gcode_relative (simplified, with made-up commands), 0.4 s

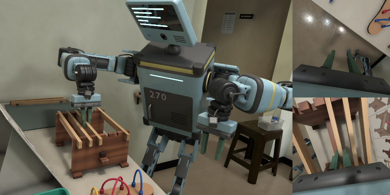R 484 -198 143, 7 12 -99, 86 -51 0, 11. L 483 314 181, 0 -1 -100, -20 -98 1, 39. Base. Camera 1231 426 546, -87 -42 -27, -46 88 10

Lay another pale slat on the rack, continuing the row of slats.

T1 G91 G1 X-0.6 Y-0.8 Z2.8 A0.0 B-0.2 C0.0 S26.6
